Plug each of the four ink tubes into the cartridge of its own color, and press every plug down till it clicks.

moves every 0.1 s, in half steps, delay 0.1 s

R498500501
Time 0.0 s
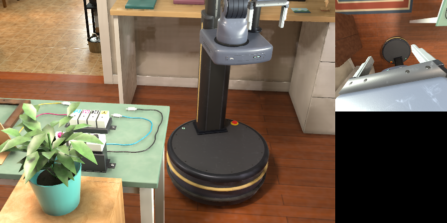C532 R582620585500600500402500482110e573540666

B500498500
B498492500
B497483500
R496498501 B495474500
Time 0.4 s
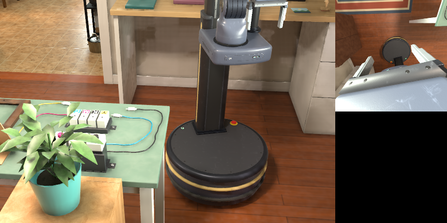C532 R580620585499600500402499482110e572540666

B494467500
B492460500
B491453500
B490447500
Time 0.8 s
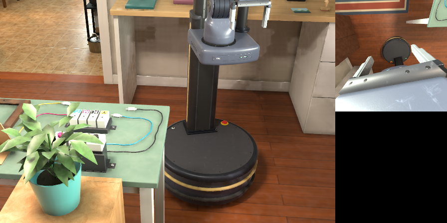C532 R564620585500600500402500482110e558540666

B489442501
B489439501
B488434500
B487432500
